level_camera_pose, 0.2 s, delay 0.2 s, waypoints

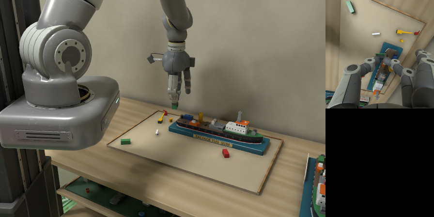R 50 409 1080, 0 100 0, 24 0 97, 9, tips 0 -12 176, 30 103 173, 0 20 178, -30 99 175. Base. Camera 567, 0 39 92, 100 -1 0
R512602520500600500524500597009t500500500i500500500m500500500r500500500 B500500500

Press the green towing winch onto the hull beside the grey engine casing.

R540603521499600500547500588000t500517492i500494503m500474489r500496501
